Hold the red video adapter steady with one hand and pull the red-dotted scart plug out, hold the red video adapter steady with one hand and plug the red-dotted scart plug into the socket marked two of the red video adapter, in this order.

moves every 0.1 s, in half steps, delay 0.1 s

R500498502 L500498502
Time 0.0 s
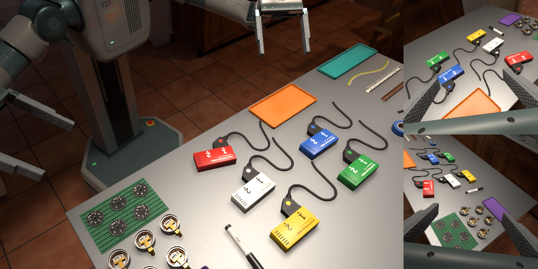C546 R430612349584553490494490401128e329643382 L561623455507558419400501492128e556646567

R508500504500502500500 L494500500
R522502505500506500500 L488504498
R550508510502514502500 L470512493500498500500
R583514515504524502500 L452522488500496500500
R595520521504528502500 L443526484500494500500
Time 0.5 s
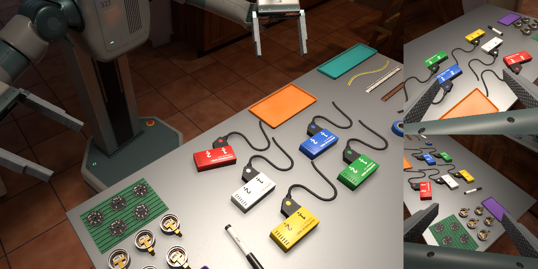C546 R436613349583554486489491401128e329642382 L558624454508559419400501491128e555647566

R587518525504528500500 L447526484
R575514527502524500500e493416476 L453520486500496500500
R565512528502522500500e495406476 L458518488
R555512528502518500500 L460516489500498502500
R547514526502516498500e545484472 L466516491500498502500
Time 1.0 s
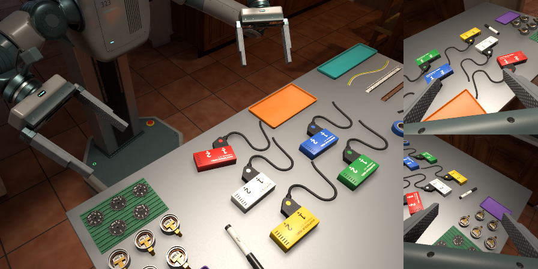C546 R454618354578556471469493405128e328624376 L547630450511559420401501488128e554651561

R543512526502516498500e577540469 L468516491502498500500
R545512524502516500500e597562465 L468516489502498500500
R555514534504520500500e627564463 L461518485500496500500
R572522547504526502500 L447528482500496500500
R584528563506532504500 L437534476500494500494
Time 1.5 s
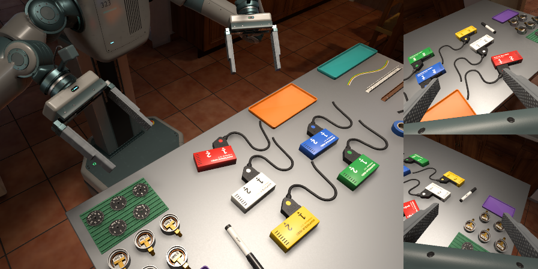C546 R465622360573557462456496410128e344629369 L539634447512559420401501485128e552654556

R589534573508536508500e725532474 L433540472502494502500
R585536579512538512500e713490480 L433540470502494502486
R579538581515538515500e696456487 L435540470
R573542579517536517500e672432496 L439542470500494500484
R571546580521534517500e646410501 L443542468500494500500
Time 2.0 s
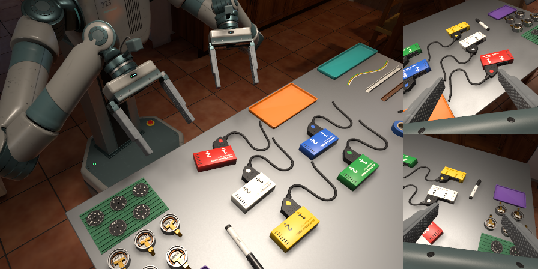C546 R484630375556566449433499425128e389633363 L525643440515560422402500481094e547661545

R567550576523534517500e630400509 L447544464500494500486
R563556572523534517500e619410518 L451544462502496500500
R558562568525532517500e607430526 L457548462502496502490
R558568564527532515500e593444529 L465550459502494502500
R554574556529532515500e581452531 L472550457500494500500
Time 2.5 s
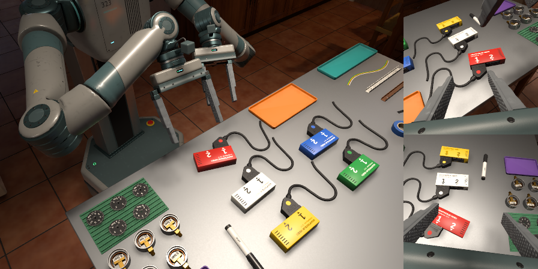C546 R499643391532580449416499445128e419614366 L515654431518561423403500477068e538669534

R548582544528532513500e567458530 L478550455500494500500
R539584531526530511500e545464520 L488548456
R529582517524526509500e528468513 L495544460500496500500
R516568507522520505500e512478506 L499536468500496500497
R508550502516514503500e502490502 L499524478
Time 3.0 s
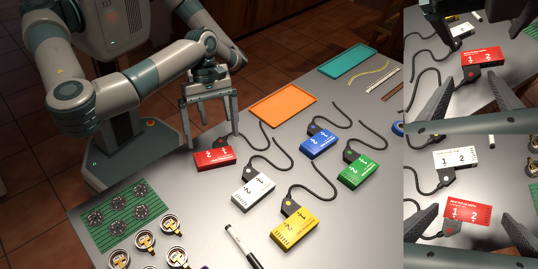C546 R508661399513591461406499467128e433604372 L511665421521562424404500473068e531676529

R502528498510508502500e498498498 L502512488
Re498502498 L500504494
hold
hold
hold
hold
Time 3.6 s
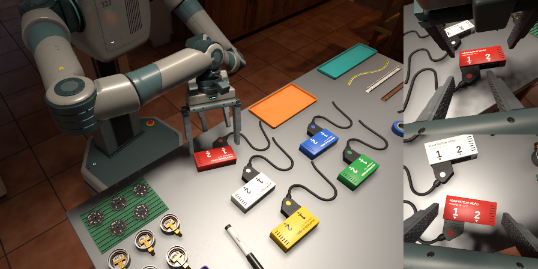C546 R509667398510593466404500471128e434602372 L512668419522562424404500472065e529677529

L500498502
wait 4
R498496504 L498496504
hold
hold
hold
R500506498 L502506492
R502518492500502500500 L503514482
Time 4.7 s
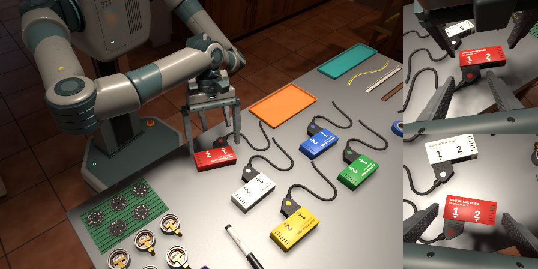C546 R509666399510593466404500471128e434602372 L512667419522562424404500472065e529677529

R503534486 L507526470
R503544482502502500500 L509532460
R503544484 L511532460
R503538486500500498500 L509528466
R502526492 L507518476
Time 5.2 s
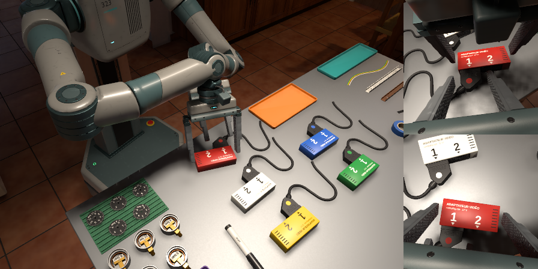C546 R510674395509594466404500472128e433607371 L513673412522562425404500472065e527678527

R502516496 L503512486
L502504494
hold
hold
R498498500500500500460 L500498502500500500460
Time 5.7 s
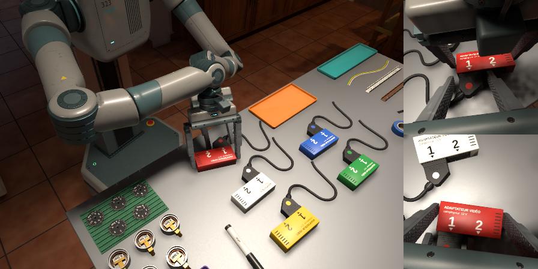C546 R510678394510593466404500472128e432609371 L515676409522562425404500472065e526679527

R498498500500500500460 L498498502500500500460
R498498502500500500460 L498498502500500500460
R500498502500500500490 L498498500500500498490
R500498502500500500490 L498498502500500498490
R500498502500500500490 L500498502500500500490
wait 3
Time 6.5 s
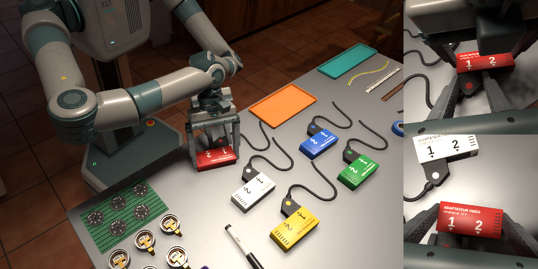C546 R510678394510594466404500472119e432609371 L515676409522562425404500472046e526679527

hold
L498498500
hold
R498498502
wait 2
R500498500 L496498506
R500498498 L496498512
L495498518
L493498524
R500498494 L489498530
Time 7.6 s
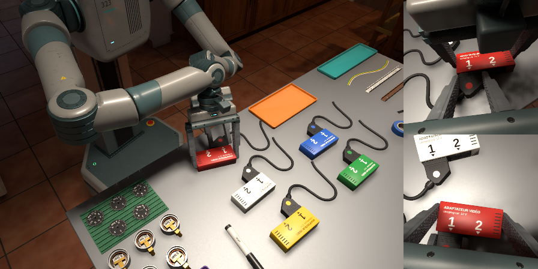C546 R510678395510594467404500471119e432609371 L514676410522561424404500472046e526679527

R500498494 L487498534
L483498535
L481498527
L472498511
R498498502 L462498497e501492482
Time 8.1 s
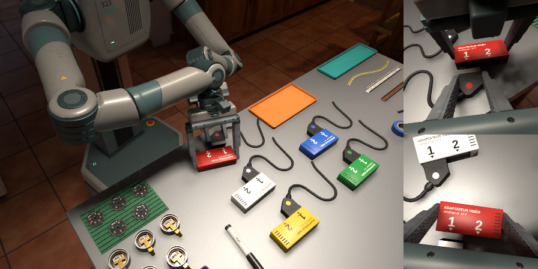C546 R510678394510594466404500472119e432609371 L511676415522562424404500472046e526681531

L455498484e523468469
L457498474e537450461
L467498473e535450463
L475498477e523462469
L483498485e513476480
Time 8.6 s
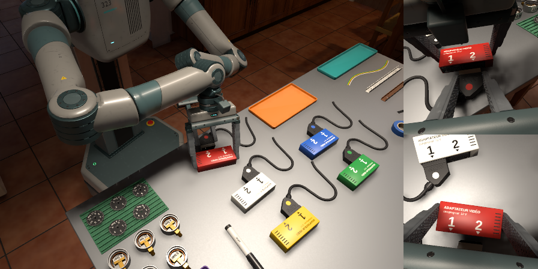C546 R510678394510594466404500472119e432609371 L503676411523562425404500471046e530675524

L490498490
hold
hold
hold
L502498496
L504500490
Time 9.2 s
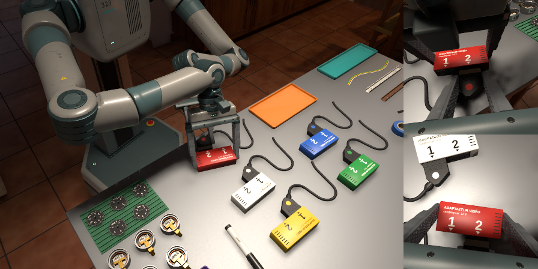C546 R510678394510594466404500472119e432609371 L501676409522562425404500472046e531672521

L504500488
L504498488
L504498488
R498498504 L503498486
R498498508 L503496484
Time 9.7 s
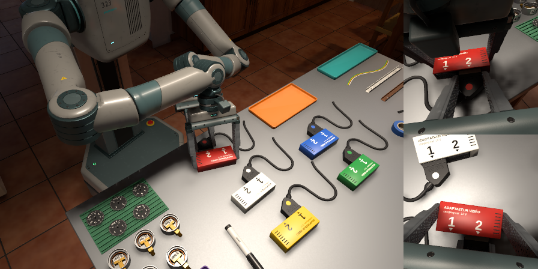C546 R510678394510593466404500472119e432609371 L502677406522562425404500472046e531671520

R496498512 L505496482
R497498514 L507496480
R495500518 L507498478
R495500522 L507498480496500498500
hold
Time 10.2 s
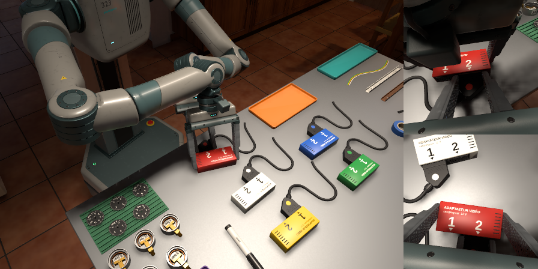C546 R510678393511593464404500472119e432609371 L503677404521563426404500472046e531670518

R497500516 L504498494
R498500512 L502498502
R500500508 L500498506
R500500502e500498500 L498496508
Re500496500 L498496508
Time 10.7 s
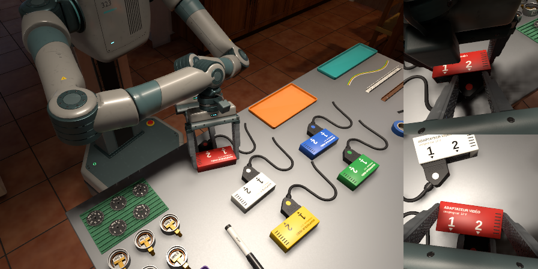C546 R510678394510593466404500472119e432609371 L503677404522562425404500472046e531671518

hold
hold
hold
R500498502500500500500 L500498502
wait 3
R498498502500500500510 L498498502500500500526
hold
hold
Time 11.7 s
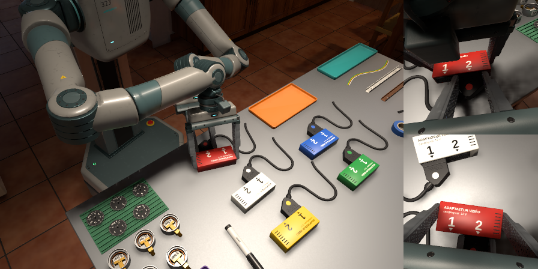C546 R510678394510594467404500472127e432609371 L503677404522562424404500472055e530671519

hold
hold
R500486500 L496490512
R500472500498500500500 L493480526500500500534
R500440502 L486462549
R498410508 L479442571500500500540
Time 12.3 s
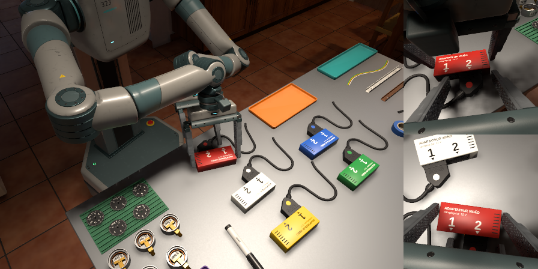C546 R510675394510594466404500472128e432608371 L502675407522562425404500472099e531670520

R497388516 L475430585500500500522
R493384522 L473426591
R493404520e506432508 L477438577e528468499
R495430516e502430508 L484456555e536454497
R496462510e500448506 L491476530e530460497
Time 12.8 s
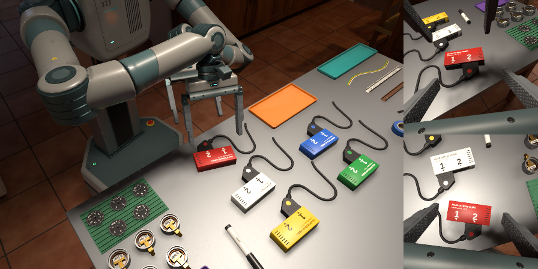C546 R509653397510593466404500472128e433595372 L497661424522561424404500472128e535667521

R498482506
hold
hold
hold
L498496502
hold
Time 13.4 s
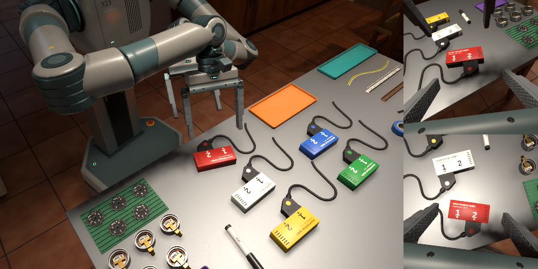C546 R509650398510594466404500472128e433588372 L496659426522562425404500472128e538662520

hold
hold
hold
hold
hold
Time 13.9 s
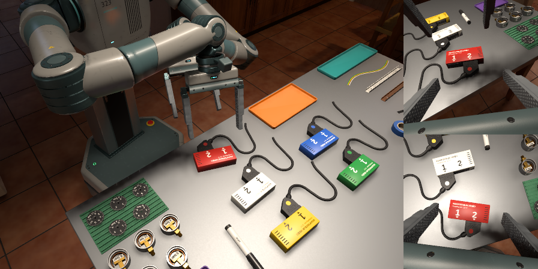C546 R509650398510594466404500472128e433588372 L496659427522562425404500472128e538662520

hold
hold
hold
hold
hold
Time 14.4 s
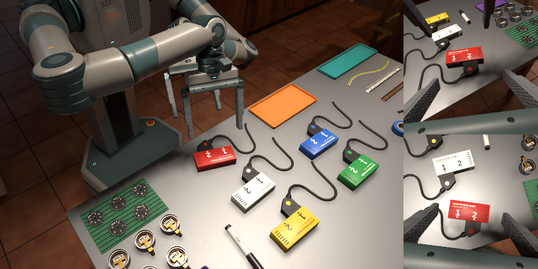C546 R509650398510594466404500472128e433588372 L496659427522562425404500472128e538662520

done
